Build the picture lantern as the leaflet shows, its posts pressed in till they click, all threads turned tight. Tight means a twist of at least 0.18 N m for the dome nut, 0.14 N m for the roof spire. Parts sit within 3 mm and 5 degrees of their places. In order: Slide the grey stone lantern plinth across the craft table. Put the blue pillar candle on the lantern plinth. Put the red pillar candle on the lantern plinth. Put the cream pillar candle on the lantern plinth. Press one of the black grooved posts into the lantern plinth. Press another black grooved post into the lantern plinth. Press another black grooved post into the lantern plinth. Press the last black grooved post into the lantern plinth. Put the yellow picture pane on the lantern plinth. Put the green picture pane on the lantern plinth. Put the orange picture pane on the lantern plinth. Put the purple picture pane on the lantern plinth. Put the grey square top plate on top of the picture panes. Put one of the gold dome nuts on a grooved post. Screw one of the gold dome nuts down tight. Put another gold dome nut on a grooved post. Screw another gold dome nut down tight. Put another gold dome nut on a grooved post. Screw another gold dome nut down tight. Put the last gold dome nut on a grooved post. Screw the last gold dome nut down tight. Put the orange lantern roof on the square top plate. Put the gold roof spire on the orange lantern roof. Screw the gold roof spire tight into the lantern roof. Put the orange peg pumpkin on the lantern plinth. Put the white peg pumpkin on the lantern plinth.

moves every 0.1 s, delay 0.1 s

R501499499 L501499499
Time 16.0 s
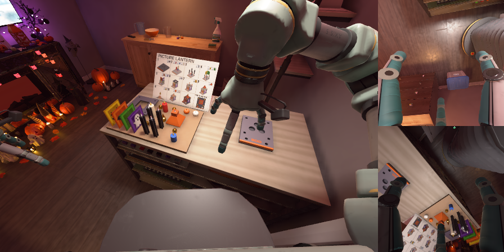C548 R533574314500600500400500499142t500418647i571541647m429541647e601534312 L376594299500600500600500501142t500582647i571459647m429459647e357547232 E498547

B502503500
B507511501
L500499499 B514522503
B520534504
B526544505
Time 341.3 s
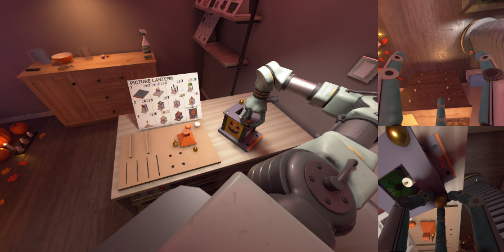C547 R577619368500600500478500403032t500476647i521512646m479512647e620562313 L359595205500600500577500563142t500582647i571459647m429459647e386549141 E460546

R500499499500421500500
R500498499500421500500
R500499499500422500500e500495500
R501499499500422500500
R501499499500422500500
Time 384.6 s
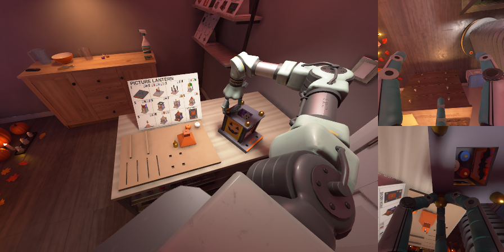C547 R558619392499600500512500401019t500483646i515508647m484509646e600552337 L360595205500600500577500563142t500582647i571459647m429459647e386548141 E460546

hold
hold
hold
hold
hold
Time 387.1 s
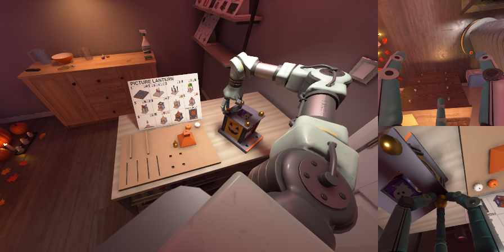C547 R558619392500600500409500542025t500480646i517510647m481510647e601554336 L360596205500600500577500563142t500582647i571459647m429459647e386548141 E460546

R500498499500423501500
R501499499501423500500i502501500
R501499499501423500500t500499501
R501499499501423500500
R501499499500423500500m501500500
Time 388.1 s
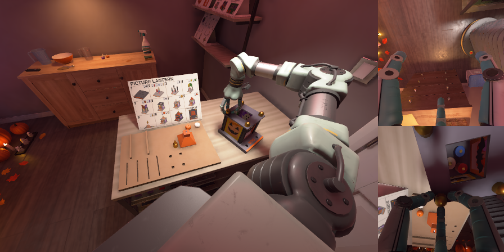C547 R558619392500600499504499400031t500476647i520512647m479512647e600553336 L360596205500600500577500563142t500582647i571459647m429459647e386548141 E460546

R501499499500423500500
R501499499500423500500
R500499499500423500500
R500498499500423500500e498496501 Le500501501
R500498499500423501500
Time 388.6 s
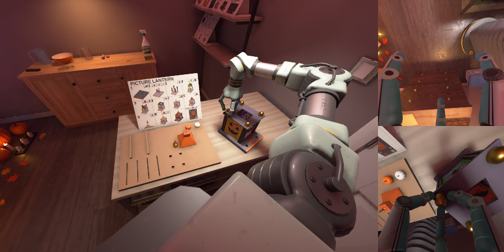C547 R558619392500600499588499452031t500476647i520512647m479512647e600553337 L360596205500600500577500563142t500582647i571459647m429459647e386548141 E460546

R501498499500423501500
R501499499500423501500
R501499499500423500500
R501499499500423500500
R500499499500423500500t500505500i496498500m504498500
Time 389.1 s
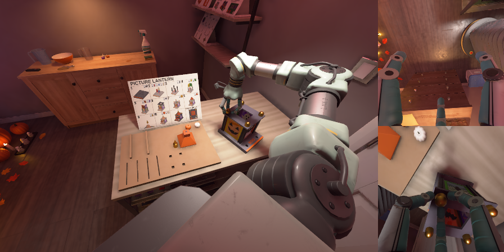C547 R558619392500600500587500550031t500476647i520512647m479512647e600552337 L360596205500600500577500563142t500582647i571459647m429459647e386547141 E460546

R500499499500423500500i495497500m505497500
R500498499500427500500t500505500m505497500
R501498499500446500500t500505500i495497500m505497500
R501498499500468500500t500505498i494497497m506497497
Rt500510495i489493493m512494493
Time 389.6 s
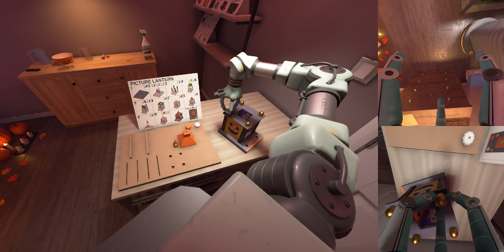C547 R558619392501600500512500599022t500481647i516510648m483509648e600552337 L360596205500600500577500563142t500582647i571459647m429459647e386547141 E460546

Rt500513493i483489489m517492489
Ri484489490
Ri485490491m515493492
hold
hold
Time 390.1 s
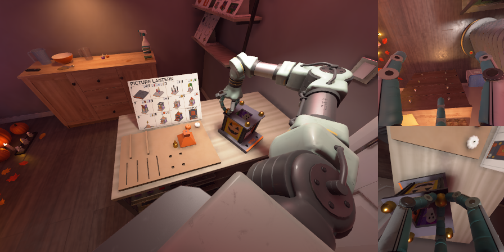C547 R558619392501600500505500600019t500482646i516509646m485508646e600552337 L360596205500600500577500563142t500582647i571459647m429459647e386547141 E460546

hold
R500498499
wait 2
R501498499500523500500
R501498499500546500500
R501499499500567500500
R500499499501575500500i485490491m515494493
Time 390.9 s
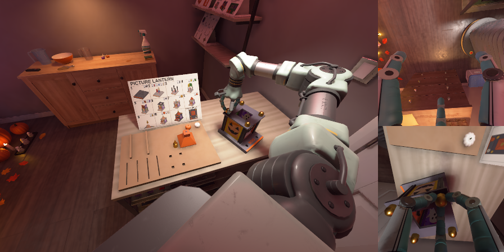C547 R558619392501600500522500598019t500482646i516509646m485508646e600552337 L360596205500600500577500563142t500582647i571459647m429459647e386547141 E460546

R500499499501577500500
R500499499501578500500
R500499499500578500500e498498501 Le500501501
R501499499500578500500
R500499499500578500500
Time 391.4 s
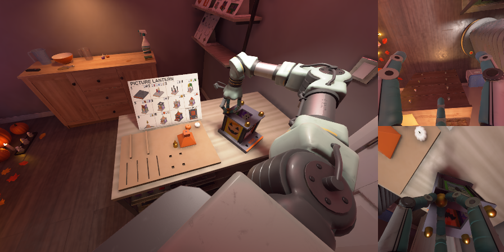C547 R558619392501600500594499533019t500482646i516509646m485508646e600553337 L360596205500600500578500563142t500582647i571459647m429459647e386547141 E460546

R501498499500578500500
R501499499500579500500
R501499499500579500500
R501499499501579500500
R501499499501578500500
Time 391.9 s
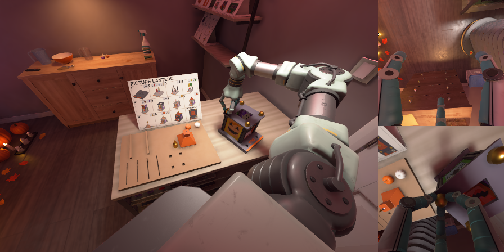C547 R558619392500600499576499435019t500482646i516509646m485508646e600553337 L360595205500600500577500563142t500582647i571459647m429459647e386547141 E460546

R501499499500578500500
R500498499500578500500
R500498499500578500500e498498501 Le500502501
R500498499500578500500
R500499499500578500500
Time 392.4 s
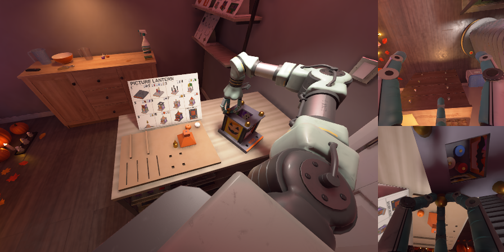C547 R558619392500600500482500402019t500482646i516509646m485508646e601554336 L360595205500600500577500563142t500582647i571459647m429459647e386547141 E460546

R501499499500579500500
R501499499500579500500
R501499499500579500500
R500498499500578500500
R500498499500571500500t500509496i488492494m511496495
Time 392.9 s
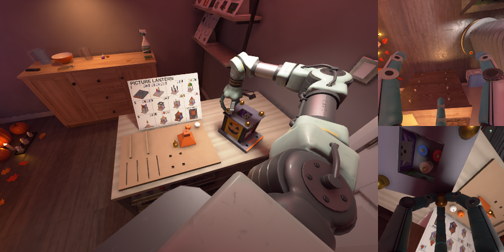C547 R558619392500600500406500466019t500482646i516509646m485509646e601554336 L360595205500600500577500563142t500582647i571459647m429459647e386547141 E460546

R500498498500532500500t500503498i496497498m504498498
R500498499500487500500t500499500i501500500m499500500
R500499499500448500500t500498500i502501500m498501500e499496501 Le500502501
R500499499500430500500t500497500i503502500m498502500
R500498499500424500500t500497500i503502500m498502500
